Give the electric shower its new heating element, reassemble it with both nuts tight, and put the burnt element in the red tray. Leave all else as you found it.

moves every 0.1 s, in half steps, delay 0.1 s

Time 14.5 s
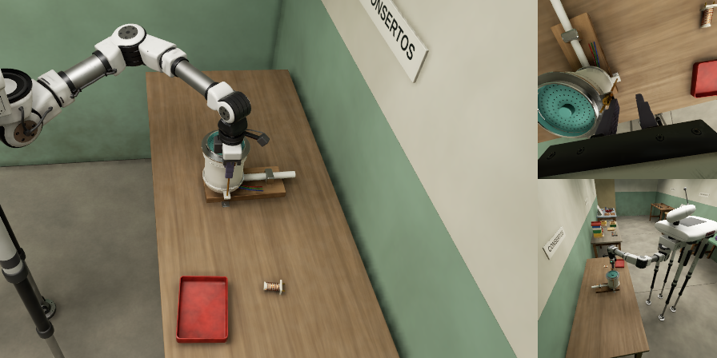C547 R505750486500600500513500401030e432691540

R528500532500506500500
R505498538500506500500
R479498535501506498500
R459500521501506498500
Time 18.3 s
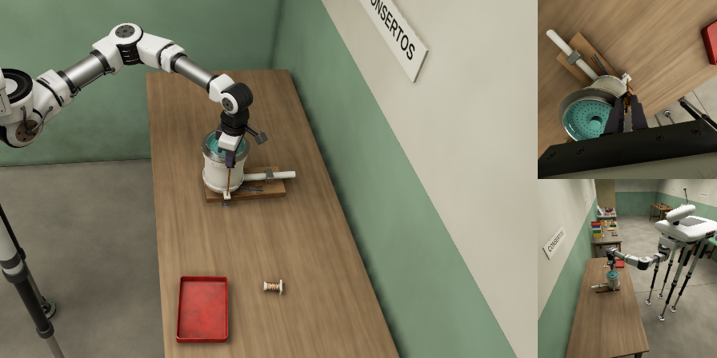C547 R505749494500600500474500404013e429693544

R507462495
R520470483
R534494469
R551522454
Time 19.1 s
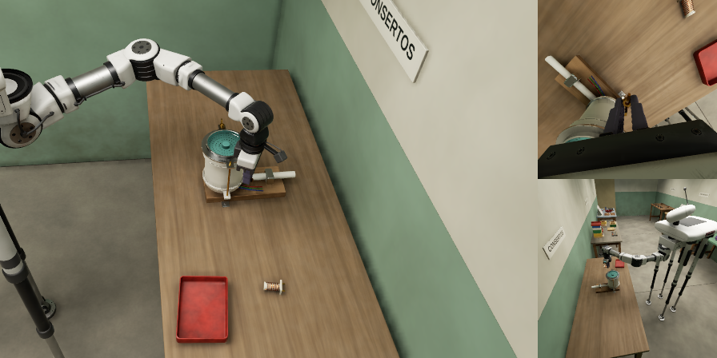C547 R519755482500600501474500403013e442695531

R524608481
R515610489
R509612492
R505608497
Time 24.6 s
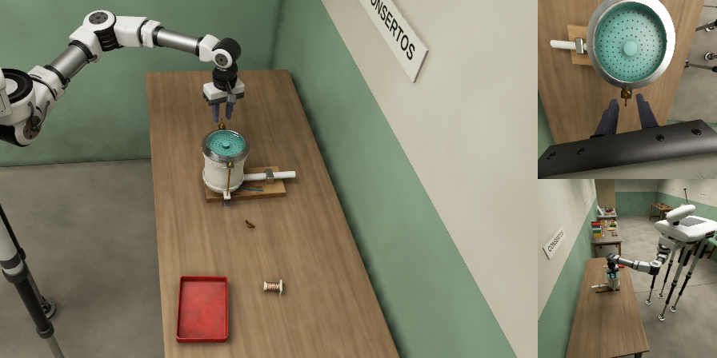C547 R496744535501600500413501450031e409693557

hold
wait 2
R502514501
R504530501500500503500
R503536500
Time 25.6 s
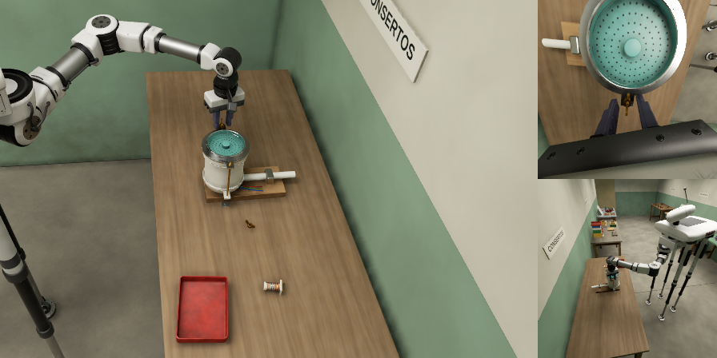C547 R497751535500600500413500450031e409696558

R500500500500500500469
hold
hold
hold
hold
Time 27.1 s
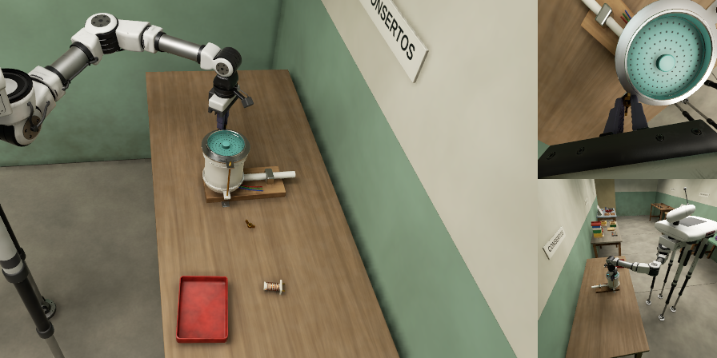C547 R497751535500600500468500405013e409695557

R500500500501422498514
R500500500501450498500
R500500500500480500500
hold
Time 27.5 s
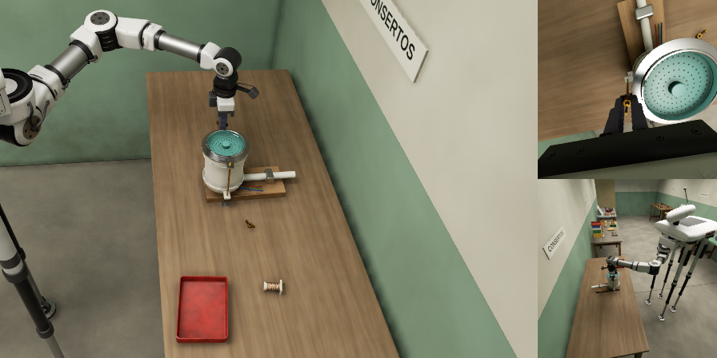C547 R497751535500600500519500402014e409693557

hold
hold
R503498503500500500503
R517496514
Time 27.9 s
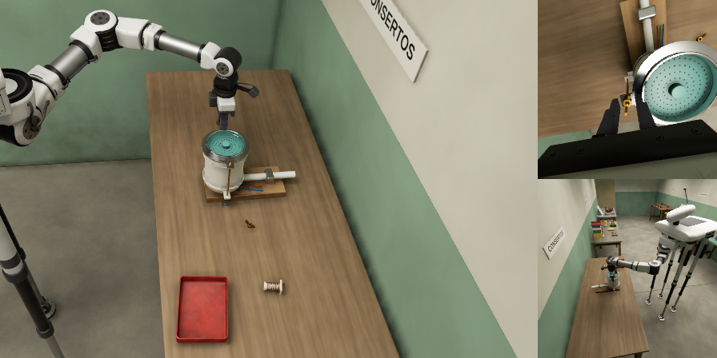C547 R497751535499600500521500402030e409693557

R529492527
R520496535
R499498538
R474498531
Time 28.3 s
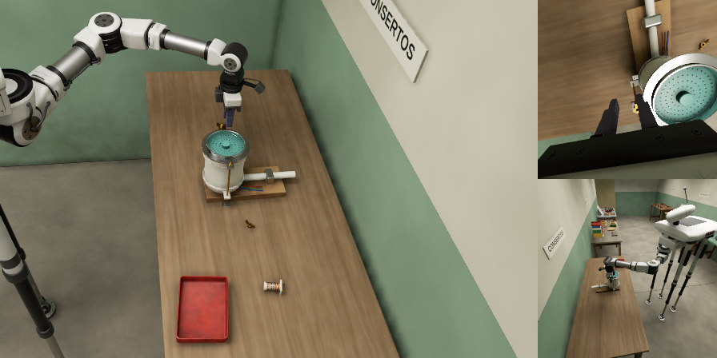C547 R500750541499600499521499402030e411693556

R457500517
R450500497
R451500480
R474498465
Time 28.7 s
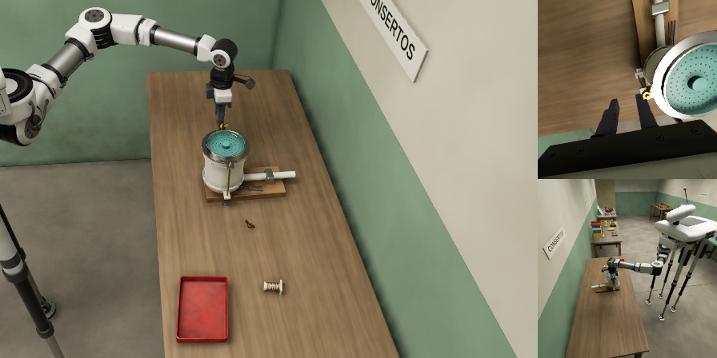C547 R493750542500600500521500402030e405692559

R501500462
R526500469500502500500
R541500485500504500500
R551500504500506500500
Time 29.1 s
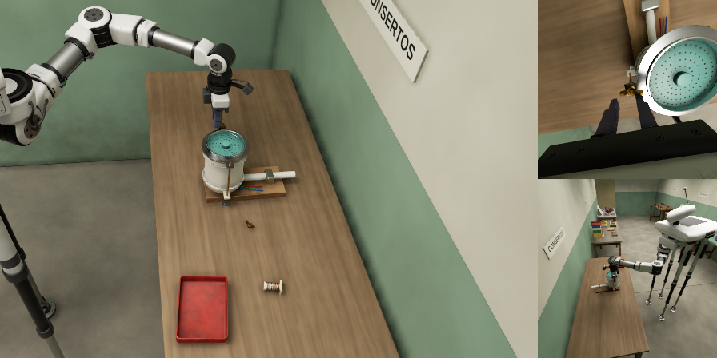C547 R493750536500600500520500402030e405691559

R549502520500506500500
R528500532500506500500
R503498537501506498500
R477498530501506498500
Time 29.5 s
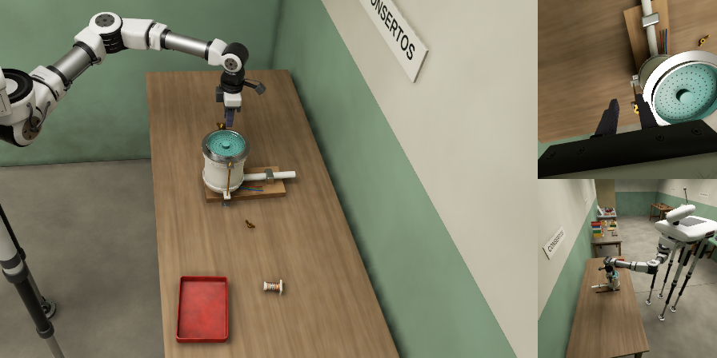C547 R501750540499600500516500401030e413693555

R459500518500506500500
R450500500500506500500
R452500483500506500500
R473498470500506500500
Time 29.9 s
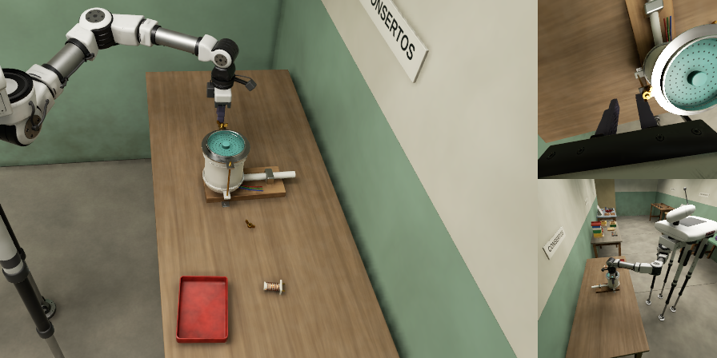C547 R493750543500600500512500401030e405692559

R497500463499508502500
R521500468499508502500
R541500479500508500500
R551500496500508500500
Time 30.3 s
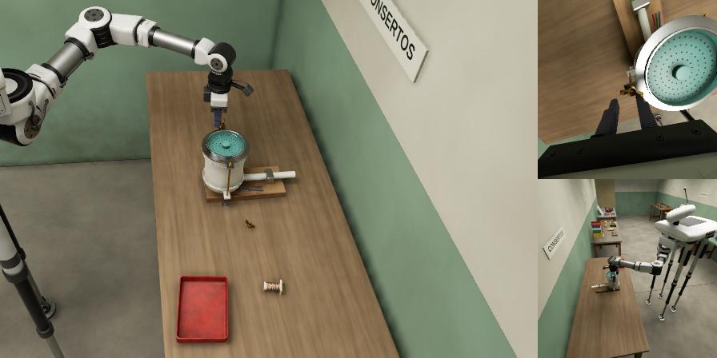C547 R494749537500600500507500400030e405692559

R551500511500510500500
R532500527500512500500
R512500536500514500500
R486498532501514498500
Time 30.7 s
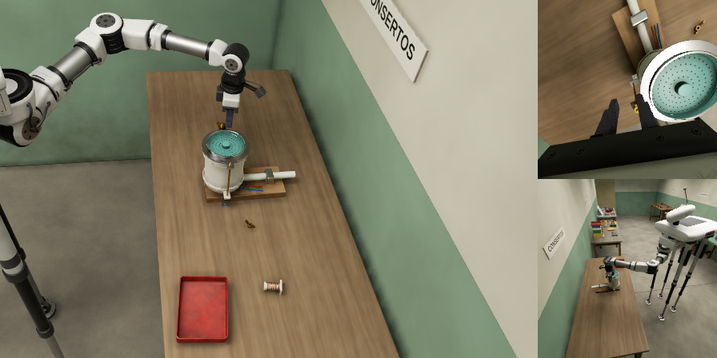C547 R502749539499600500498500400031e413693555

R467500524501514498500
R454500511500516500500
R450500497499516502500
R468498479500514500500
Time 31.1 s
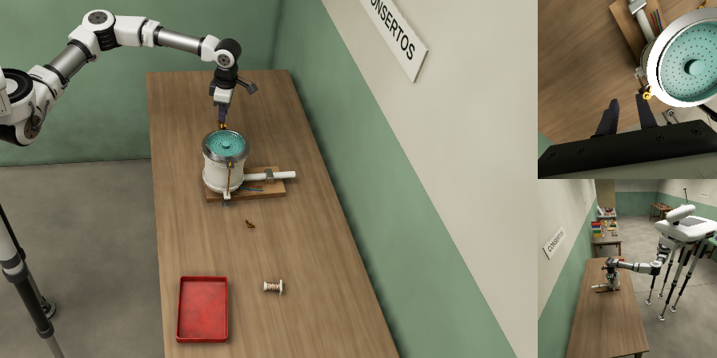C547 R494749543500600500486500401030e405693559

R490500465500514500500
R512500463500516503500
R531500469499516502500
R534500481
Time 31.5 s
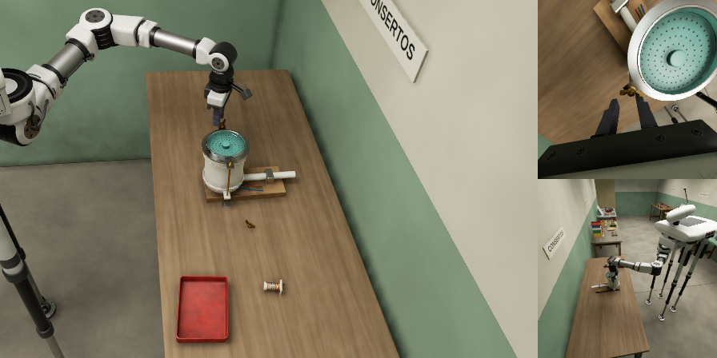C547 R494749537500600501477500403030e406693559

R524502494500502500494
R504504498500500500500
R491506492
R490504494
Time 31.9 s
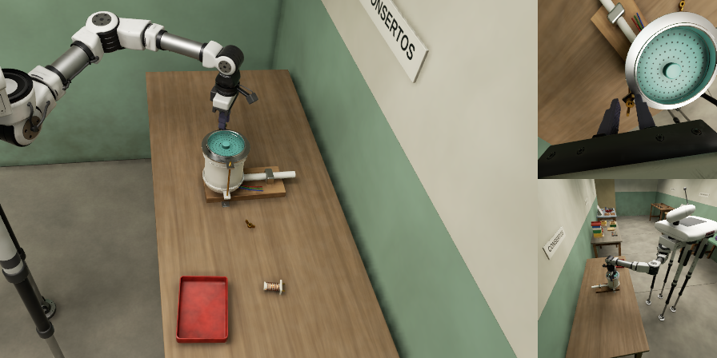C547 R498750535500600500474500403024e410693557

hold
hold
R500500500500500500476
hold
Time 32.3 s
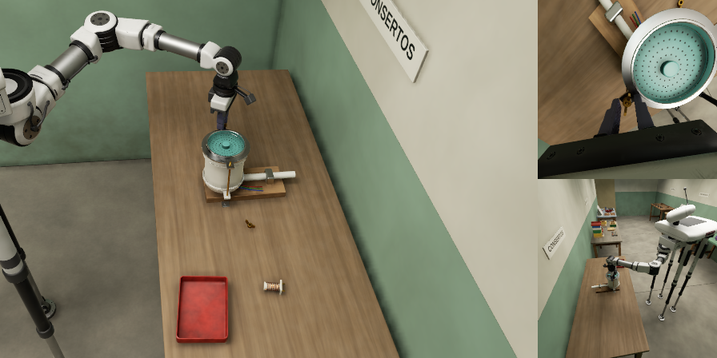C547 R497750535500600500474500403017e409693557

hold
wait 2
R500496500
R500492500
hold
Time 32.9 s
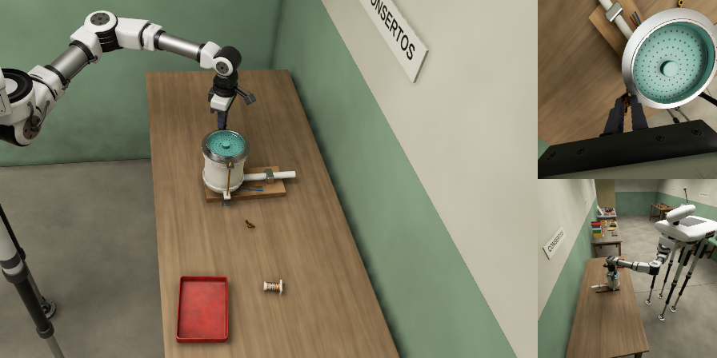C547 R497750535500600500474500403013e409693557

hold
hold
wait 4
R500484503
R498470506
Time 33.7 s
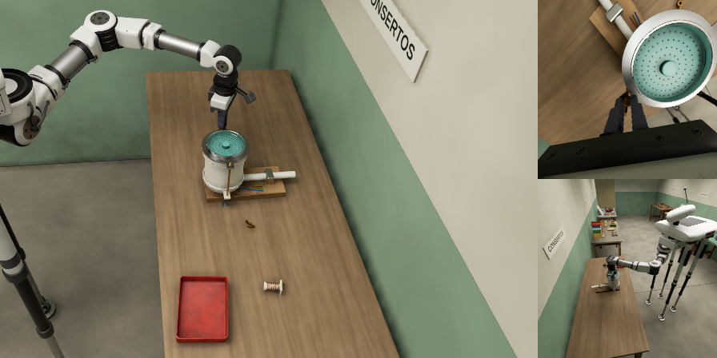C547 R497749535500600500474500403013e409693557

R493476520
R486500538
R480524559
R475542573
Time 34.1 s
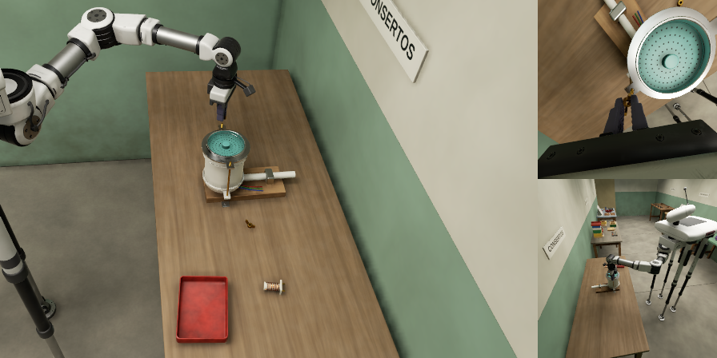C547 R495746541500600500474500403013e405692559

R470554582
R470558582
R470560582
R472562581
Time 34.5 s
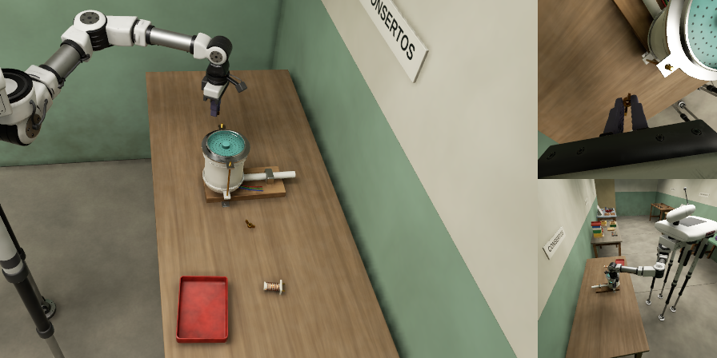C547 R489756556500600500474500403013e399697562

R472564581
R473564579
R474566578
R474568575
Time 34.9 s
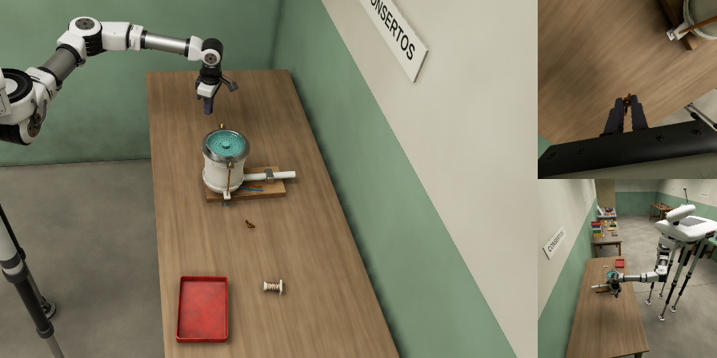C547 R483770573500600500474500403013e394705565

R474572572
R476576566
R482580553
R488580539
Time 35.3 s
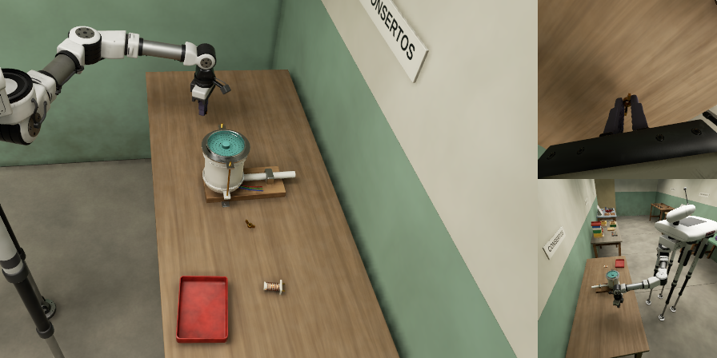C547 R477787590500600500474500403013e392715565

R493566520
R498544506
R500522500
hold
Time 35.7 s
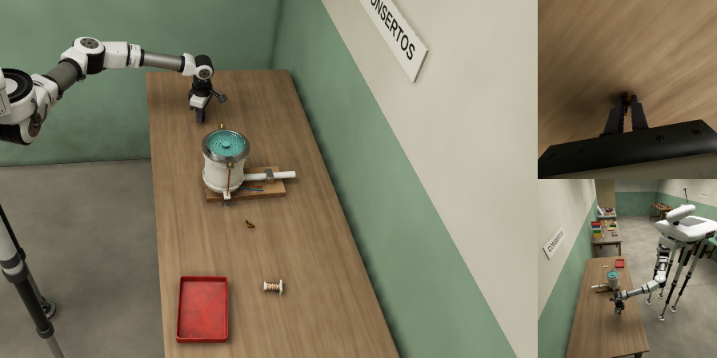C547 R476799594500600500474500403013e393721565

hold
R500500500500500500515
Re497506500
hold
R500498500
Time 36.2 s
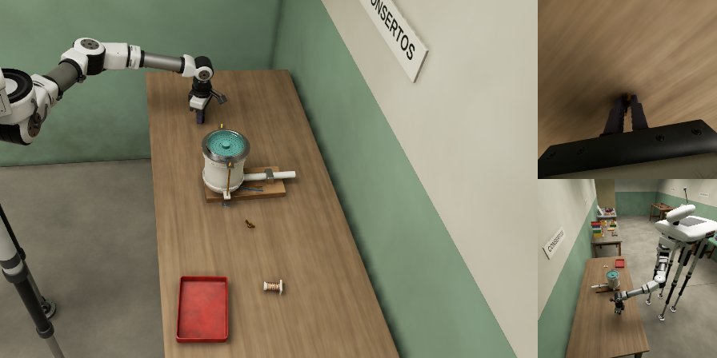C547 R476800594500600500474500403018e393721565

hold
hold
hold
hold
R500476500
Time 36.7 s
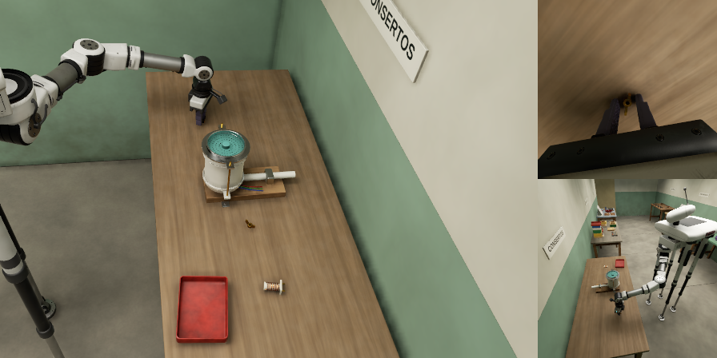C547 R476800594500600500474500403028e393721565

R500450497500500500516
R503422490500498500500
R508408475500496500500
R515406458500490500500
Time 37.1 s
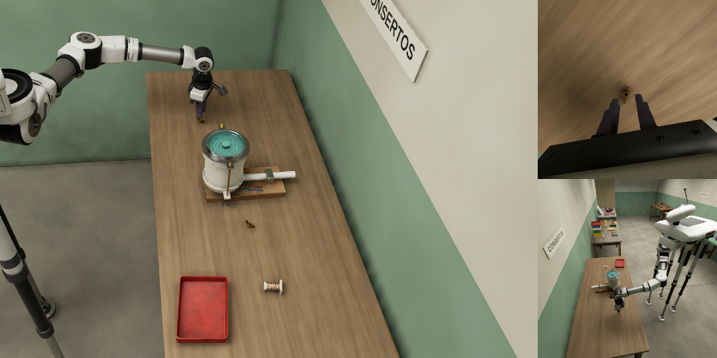C547 R477787592500600500475500403033e391716565

R516412443500486500500
R521420431500486500500
R523426426500486500500
R527432418499484502500
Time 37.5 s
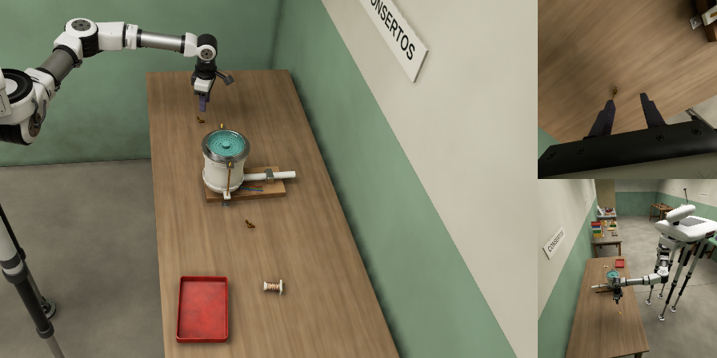C547 R481769579500600501484501401044e391706565

R527436415499484502500
R526442413500486500500
R526442413500486500500
R528444411498484499500
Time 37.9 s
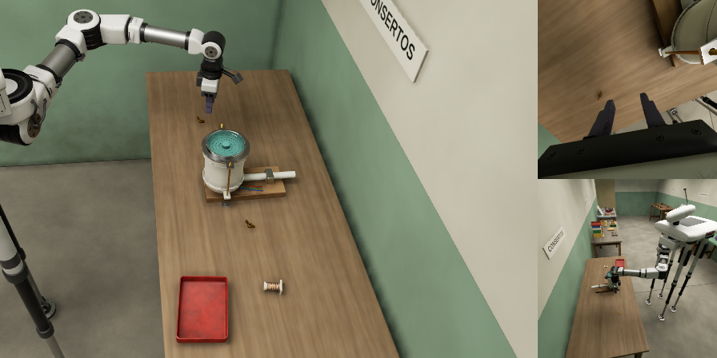C547 R486755561500600501496501400044e395697563

R529444412498484499500
R528444411500484500500
R528444411500486500500
R529448409500486500500
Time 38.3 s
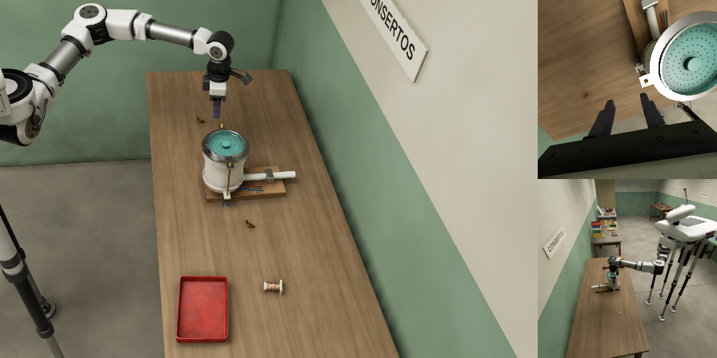C547 R492743542500600501508501400044e402690559

R527456408500484500500
R527470408498486499500
R527488415500490500500
R521520434499492502500e539510481
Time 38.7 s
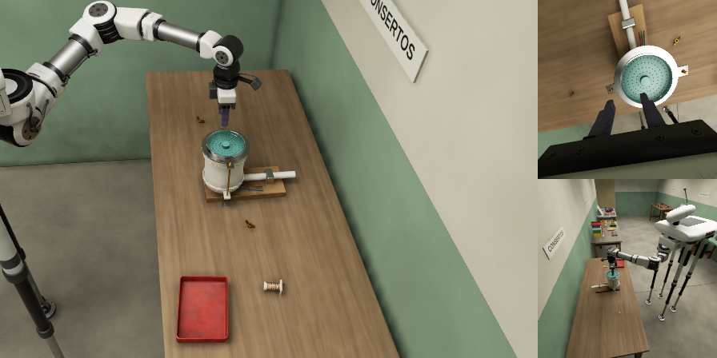C547 R498735520500600501518501402044e414683551

R515546458e526526493
R507552480
R502544494
R500526500
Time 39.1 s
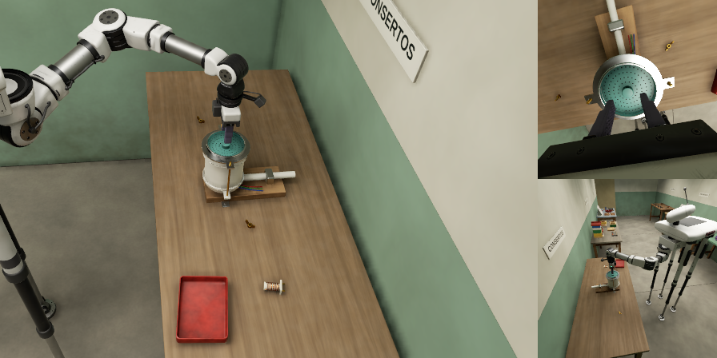C547 R500743514499600500520500402044e418687551

hold
R499500502
hold
hold
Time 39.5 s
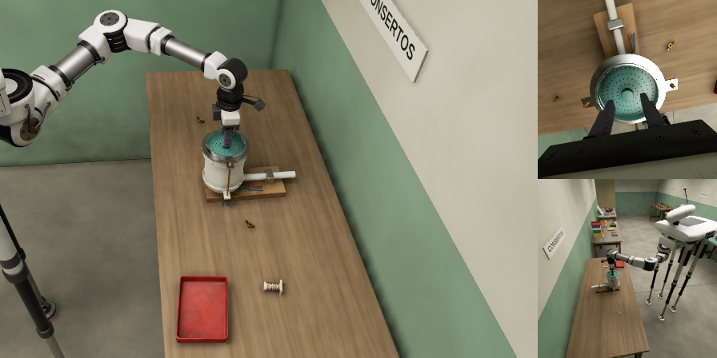C547 R500746514500600500520500402044e418689551

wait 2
R503516500
R503530500501498498500
R502534501
R500528500
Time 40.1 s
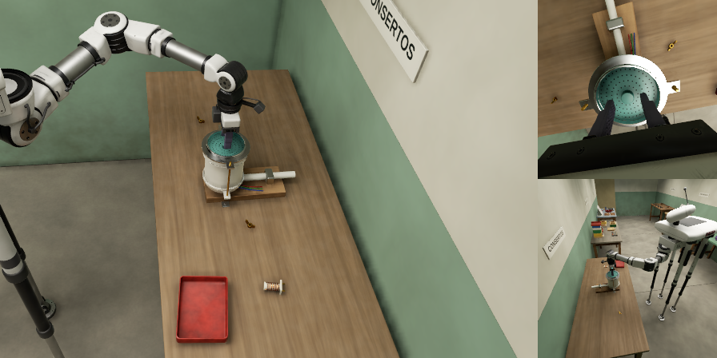C547 R501750514500600501521501402044e418691551

hold
R500504500
hold
R500500500498500499460
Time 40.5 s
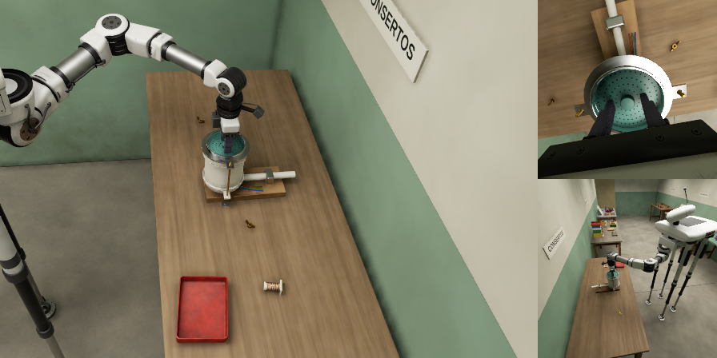C547 R501752515500600501521501402044e418691552

R500500500498500499460
R500500500500500500460
hold
R500500500500500500467
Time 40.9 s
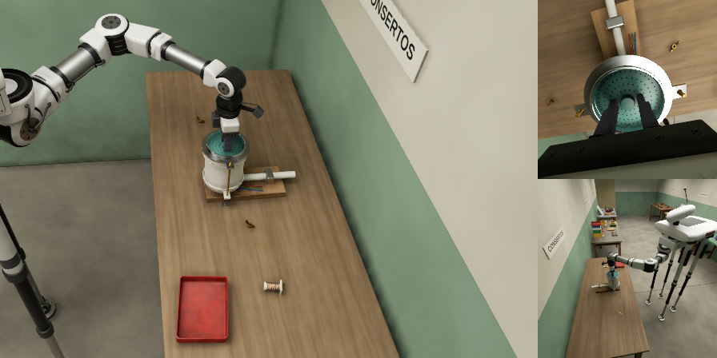C547 R501752515501600500521500402026e418692552

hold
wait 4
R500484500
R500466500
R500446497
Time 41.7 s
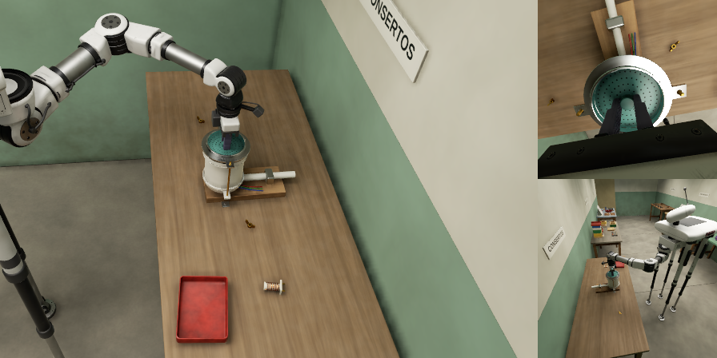C547 R501749515501600500521500402022e418690552

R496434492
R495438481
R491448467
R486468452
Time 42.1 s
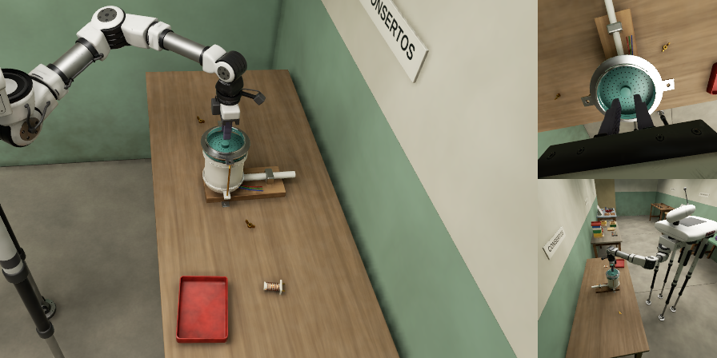C547 R500737511501600500521500402012e418684549

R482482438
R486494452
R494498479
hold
